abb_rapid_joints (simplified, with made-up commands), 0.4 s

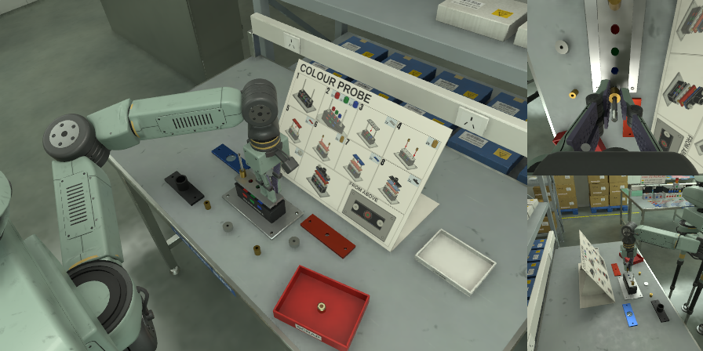R joints -72 109 80 111 69 93 50, 657 99 109, 0 0 -100, 100 -2 0, 13. Torso joints 588. Base. Camera 267 -413 820, 41 56 -72, 73 -67 -11
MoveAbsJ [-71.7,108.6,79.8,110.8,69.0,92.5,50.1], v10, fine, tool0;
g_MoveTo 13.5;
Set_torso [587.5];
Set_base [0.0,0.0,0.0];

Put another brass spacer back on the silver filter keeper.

MoveAbsJ [-71.8,107.6,81.1,111.8,70.4,91.4,49.7], v40, fine, tool0;
g_MoveTo 27.7;
Set_base [-0.1,0.0,0.0];
